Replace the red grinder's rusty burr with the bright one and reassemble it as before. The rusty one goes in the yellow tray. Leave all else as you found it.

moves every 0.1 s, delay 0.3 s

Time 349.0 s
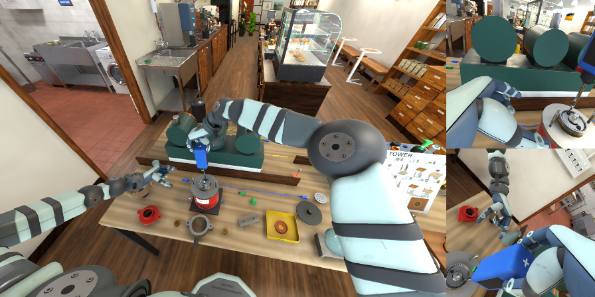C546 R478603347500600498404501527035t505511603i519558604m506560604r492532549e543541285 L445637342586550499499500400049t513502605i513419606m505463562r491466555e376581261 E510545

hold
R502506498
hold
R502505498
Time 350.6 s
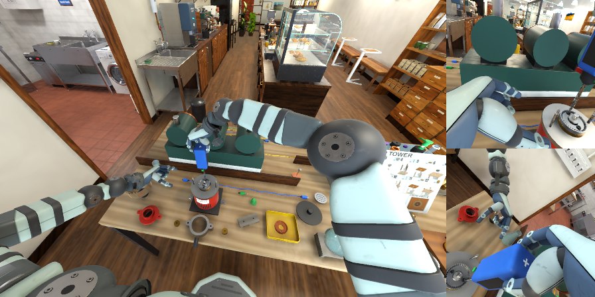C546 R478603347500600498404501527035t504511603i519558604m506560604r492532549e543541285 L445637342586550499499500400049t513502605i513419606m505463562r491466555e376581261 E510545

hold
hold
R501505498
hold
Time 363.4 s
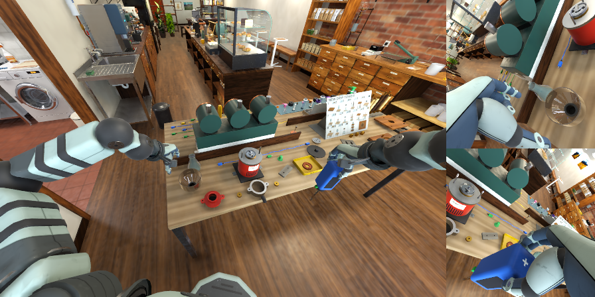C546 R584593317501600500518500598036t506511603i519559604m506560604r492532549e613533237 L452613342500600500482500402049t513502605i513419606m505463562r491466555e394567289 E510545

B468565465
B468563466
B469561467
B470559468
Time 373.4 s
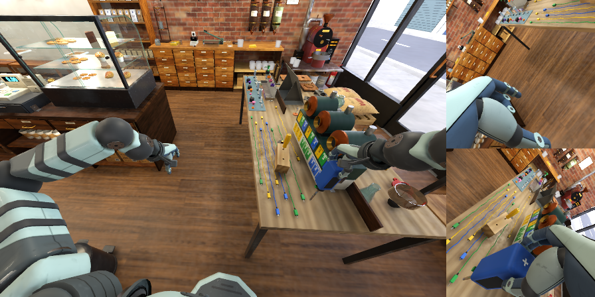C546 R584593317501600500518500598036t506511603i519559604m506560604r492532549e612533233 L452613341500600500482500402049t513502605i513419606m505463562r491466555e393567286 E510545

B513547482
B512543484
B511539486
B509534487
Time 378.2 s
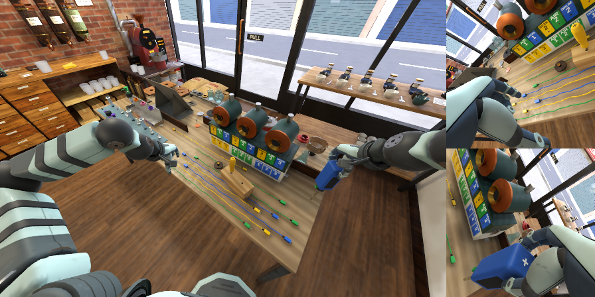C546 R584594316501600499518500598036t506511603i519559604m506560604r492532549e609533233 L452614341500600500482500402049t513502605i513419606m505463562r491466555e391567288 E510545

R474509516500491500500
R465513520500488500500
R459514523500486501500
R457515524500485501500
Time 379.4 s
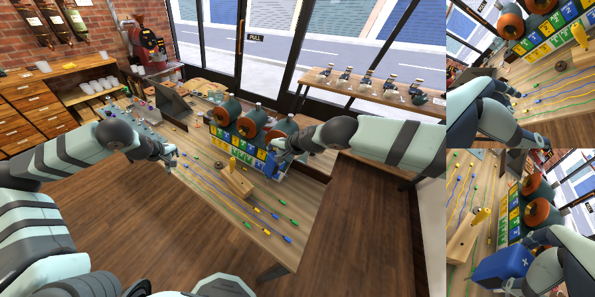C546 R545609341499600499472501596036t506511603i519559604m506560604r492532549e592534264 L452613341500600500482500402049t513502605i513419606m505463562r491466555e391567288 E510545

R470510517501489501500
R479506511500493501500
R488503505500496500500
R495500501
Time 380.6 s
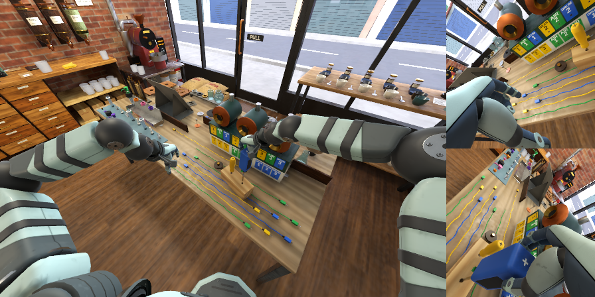C546 R524618355499600500449500586036t506511603i519559604m506560604r492532549e576542281 L452613341500600500482500402049t513502605i513419606m505463562r491466555e391567288 E510545

hold
R502498498
hold
hold
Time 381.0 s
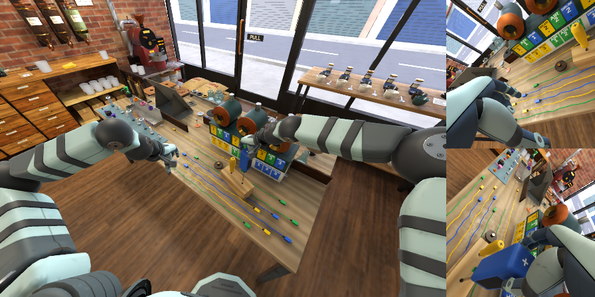C546 R525618355499600500449500586036t506511603i519559604m506560604r492532549e576542281 L452613341500600500482500402049t513502605i513419606m505463562r491466555e391567288 E510545

R501502499
R501505501499500501500
R502508501
R502508501500500501500
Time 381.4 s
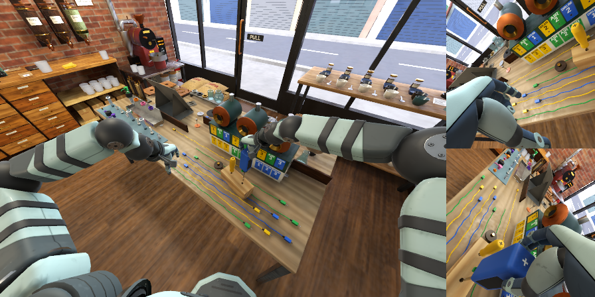C546 R525618355499600500449500586036t506511603i519559604m506560604r492532549e576542281 L452613341500600500482500402049t513502605i513419606m505463562r491466555e391567288 E510545

R501509499
R500507499
R500506498 L501499498
R501505498
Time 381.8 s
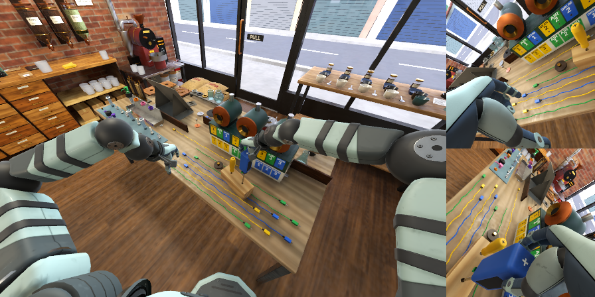C546 R525622355498600499449500586036t506511603i519559604m506560604r492532549e576544282 L452614341500600500482500402049t513502605i513419606m505463562r491466555e391567288 E510545

R501503498
hold
hold
hold
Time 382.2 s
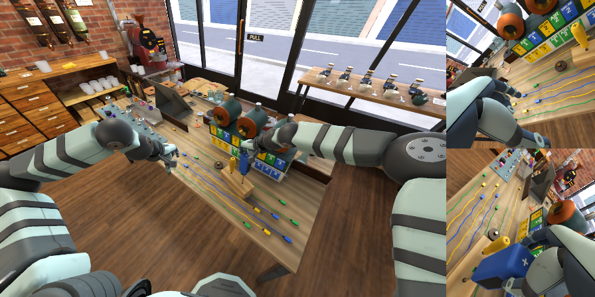C546 R525625355498600499449500586036t506511603i519559604m506560604r492532549e576546283 L452614341500600500482500402049t513502605i513419606m505463562r491466555e391567288 E510545

hold
R501503498
R501509498
R501519498e501516507
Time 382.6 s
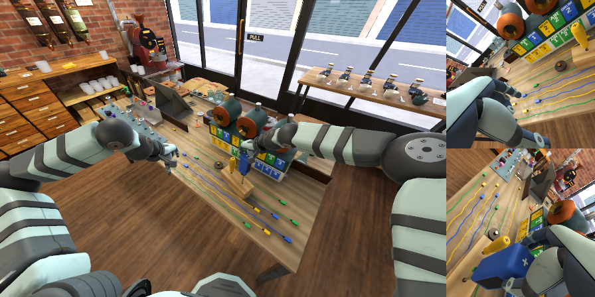C546 R525625356498600499449500586036t506511603i519559604m506560604r492532549e576546283 L452614341500600500482500402049t513502605i513419606m505463562r491466555e391567288 E510545

R501523499
R502529497
R501519500
R501512498
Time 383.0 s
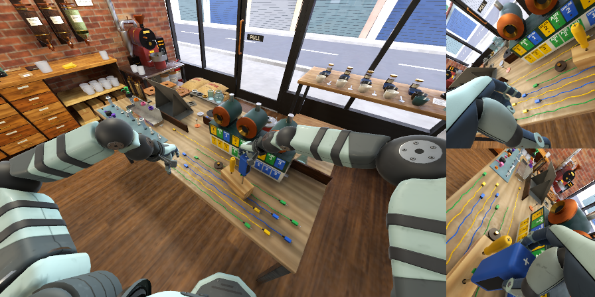C546 R525630356498600499449500586036t506511603i519559604m506560604r492532549e577548285 L452614341500600500482500402049t513502605i513419606m505463562r491466555e391567289 E510545

R501506498
R500502497
hold
hold
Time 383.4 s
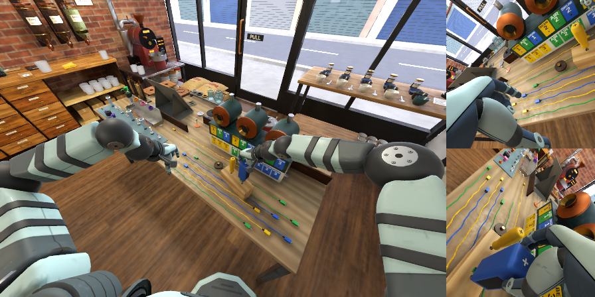C546 R525639355498600499449500586036t506511603i519559604m506560604r492532549e576554286 L452614341500600500482500402049t513502605i513419606m505463562r491466555e391567288 E510545

hold
R501498499
hold
hold
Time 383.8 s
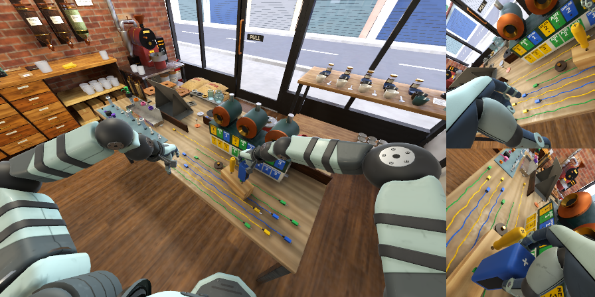C546 R525639355498600499449500586036t506511603i519559604m506560604r492532549e576555287 L452614341500600500482500402049t513502605i513419606m505463562r491466555e391567288 E510545

R501499498t504524495i499490497m499488496
Rt501508499i500497499m500496499
Rt500499500i500501500m500501500
hold
Ri500501500
Rt500500499m500501500
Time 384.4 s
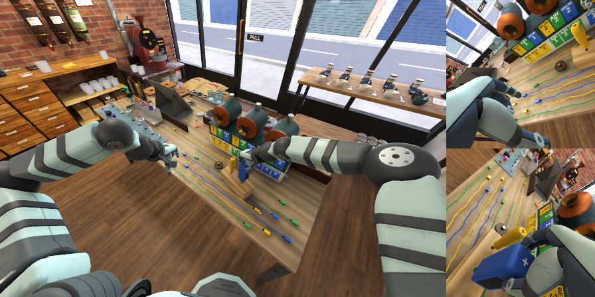C546 R525640355498600499449500586037t506511603i519559604m506561604r492532549e576555287 L452614341500600500482500402049t513502605i513419606m505463562r491466555e391567288 E510545

Rt500498500i500503500m500503500
Rt502496500i500507500m500507500r500501502
R501499499t505494501i500511501m500510500r500501504
Rt506493501i501513501m499511500r500501505
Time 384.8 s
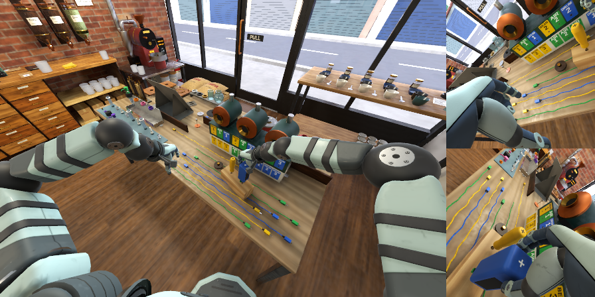C546 R525639355498600499449500586040t505509603i519561604m506562605r492532549e576555287 L452614341500600500482500402049t513502605i513419606m505463562r491466555e391567288 E510545

Ri501510500m499509500r500501504
Rt503498501i501506500
hold
hold
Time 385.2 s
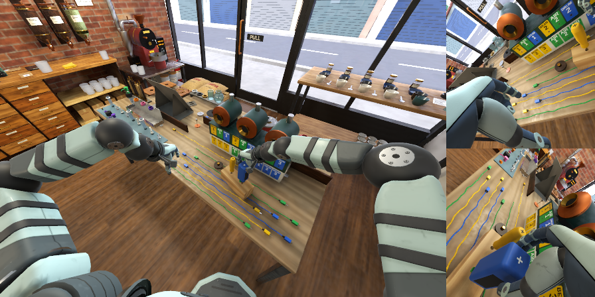C546 R525639356498600499449500586056t510503604i519572605m506572605r492533553e576555287 L452614341500600500482500402049t513502605i513419606m505463562r491466555e391567288 E510545

Rm500500501r500500501
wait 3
R501498498
R501494498
R501489499
R501483499
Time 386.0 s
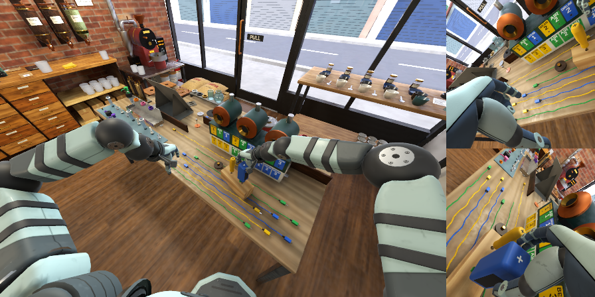C546 R525639356498600499449500586064t512501605i520578605m505578606r491533556e576555287 L452614341500600500482500402049t513502605i513419606m505463562r491466555e391567288 E510545

R501480498
R504476496
R510475492500501500500
R524477485500507500500
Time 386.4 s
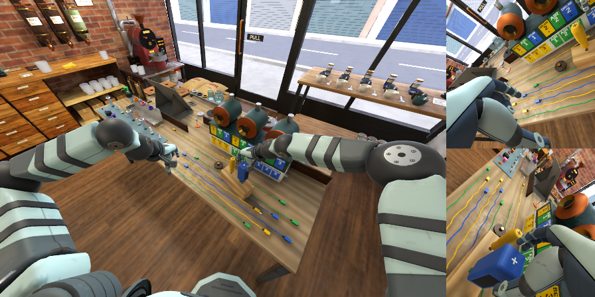C546 R525635356498600499449500586064t512501605i520578605m505577606r491533556e576553286 L452614341500600500482500402049t513502605i513419606m505463562r491466555e391567288 E510545

R537483476500513500500
R546488471500517499500
R549489469500517499500e534490471
R549489469500517499500
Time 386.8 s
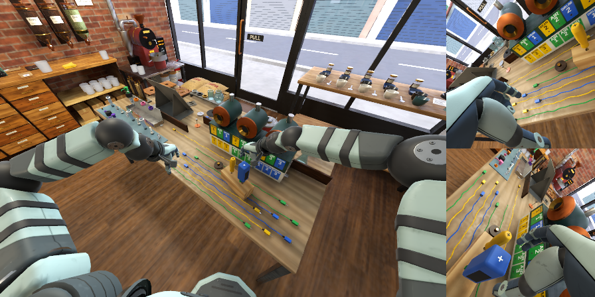C546 R529626353498600499452500588064t512501605i520578605m505577606r491533556e581546281 L452614341500600500482500402049t513502605i513419606m505463562r491466555e391567288 E510545

R549489470500517500500
R548489470500517499500
R548489469500516499500
R548489469500516499500
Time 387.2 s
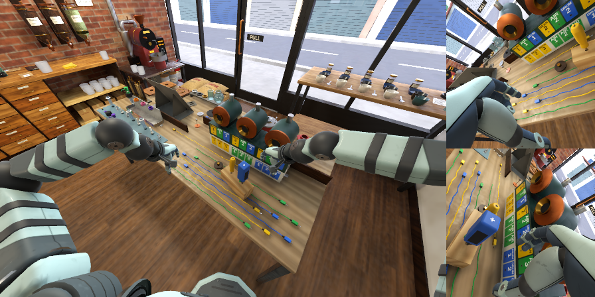C546 R548621341499600500474500597064t512501605i520578605m505577606r491533556e594540269 L452614341500600500482500402049t513502605i513419606m505463562r491466555e391567288 E510545

R548490470500516499500
R543491473500515499500e520506467
R537492476500513500500
R526494483500509500500
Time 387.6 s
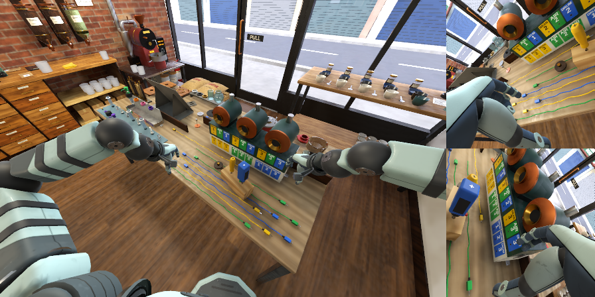C546 R568617328499600501498499600064t512501605i520578605m505577606r491533556e606538252 L452614341500600500482500402049t513502605i513419606m505463562r491466555e391567288 E510545

R516496489499506499500
R507497495
hold
hold
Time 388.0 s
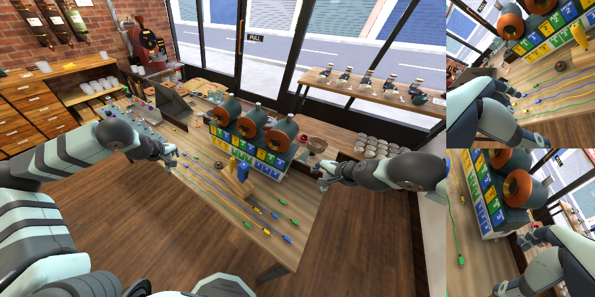C546 R582614319499600501516499599064t512501605i520578605m505577606r491533556e613541240 L451613342500600500482500402049t513502605i513419606m505463562r491466555e390567289 E510545

hold
hold
hold
hold
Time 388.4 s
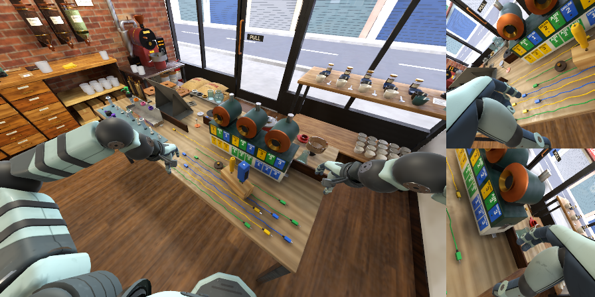C546 R584613317500600500518500598064t512501605i520578605m505577606r491533556e613541238 L452613342500600500482500402049t513502605i513419606m505463562r491466555e391567289 E510545

hold
R499500500
hold
hold
hold
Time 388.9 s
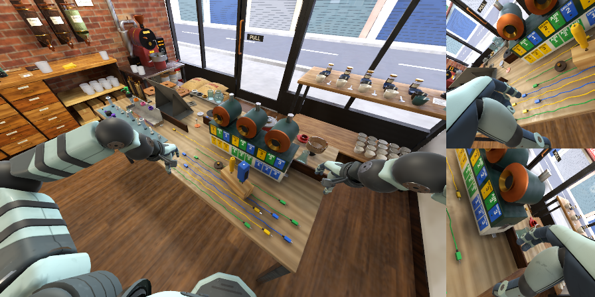C546 R584613317500600500518500598064t512501605i520578605m505577606r491533556e613541239 L452613341500600500482500402049t513502605i513419606m505463562r491466555e391567289 E510545

B499500501
B496497506
B488492517
B479486530
